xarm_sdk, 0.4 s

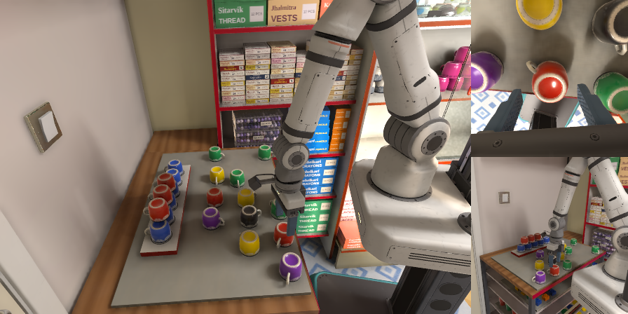R 367 144 887, 0 0 -100, 43 -90 0, 68. Base. Camera 366 706 1441, 20 -83 -53, -98 -21 -4
arm.set_servo_cartesian([367.1, 144.3, 887.4, -179.8, -0.1, 25.8])
arm.set_gripper_position(529)
base.move(0.0, 0.0, 0.0)

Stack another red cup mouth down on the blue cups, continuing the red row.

arm.set_servo_cartesian([367.2, 144.1, 878.2, -179.7, 0.0, 25.9])
base.move(0.2, 0.0, 0.0)
